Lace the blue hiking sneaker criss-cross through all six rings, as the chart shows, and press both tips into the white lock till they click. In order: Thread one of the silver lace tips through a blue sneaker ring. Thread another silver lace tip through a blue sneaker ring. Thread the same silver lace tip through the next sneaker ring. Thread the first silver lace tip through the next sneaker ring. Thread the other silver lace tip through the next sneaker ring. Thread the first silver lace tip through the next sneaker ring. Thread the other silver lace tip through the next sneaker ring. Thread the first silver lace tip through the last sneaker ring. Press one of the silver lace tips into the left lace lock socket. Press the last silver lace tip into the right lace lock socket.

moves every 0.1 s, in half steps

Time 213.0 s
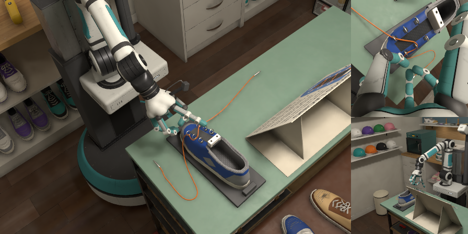C555 R486751416547582467431511429012t500486633i613463629m508511633r492511632l388464630e408676523

Rl499500499
hold
hold
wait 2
Rl498499498
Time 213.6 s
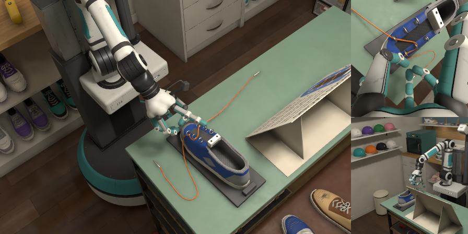C555 R486751416547582467431511429012t500486633i613463629m508511633r492511632l388464631e408676523

hold
R500500498
Rl500500499
hold
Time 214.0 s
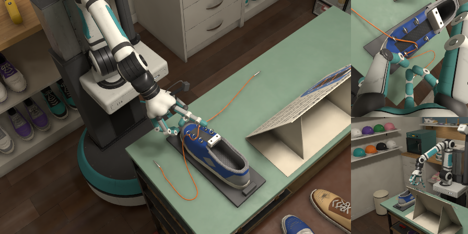C555 R486751416547582467431511429012t500486633i613463629m508511633r492511632l388464630e408676523

hold
R502502496506498494500
R510508491511496487500l498499498
R519516483519496479500l498499498
